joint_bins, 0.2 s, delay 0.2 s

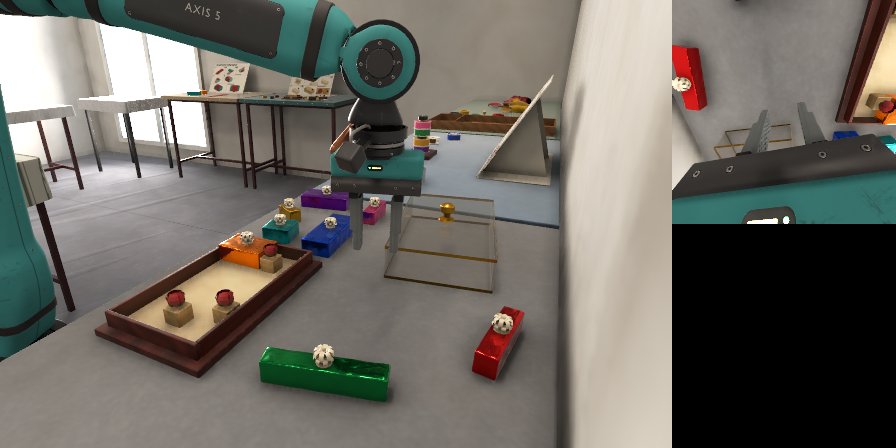R joints -24 0 106 0 74 -84, 593 241 904, 0 1 -100, -95 -30 0, 37. Camera 807 -220 1137, -47 79 -38, 86 51 -1

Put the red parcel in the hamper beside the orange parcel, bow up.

134 142 112 129 129 113 87
